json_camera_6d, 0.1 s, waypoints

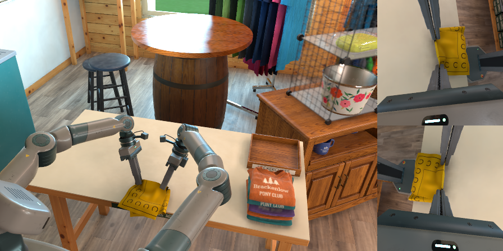R -105 254 1458, -40 86 32, 21 -25 95, 3. L -213 239 1479, 22 96 20, -21 24 -95, 3. Base. Camera 1045, 2 -83 -55
{"right": {"position": [-0.105, 0.254, 1.458], "rotation": [-0.893, -0.443, 0.083, 0.211, -0.248, 0.945], "gripper": 0.003}, "left": {"position": [-0.213, 0.239, 1.479], "rotation": [0.954, -0.167, -0.250, -0.205, 0.245, -0.948], "gripper": 0.003}, "base": [0.000, 0.000, 0.000]}

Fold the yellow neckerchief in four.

{"right": {"position": [-0.105, 0.255, 1.458], "rotation": [-0.893, -0.443, 0.083, 0.211, -0.248, 0.945], "gripper": 0.000}, "left": {"position": [-0.212, 0.237, 1.480], "rotation": [0.953, -0.162, -0.256, -0.212, 0.247, -0.945], "gripper": 0.014}, "base": [0.000, 0.000, 0.000]}
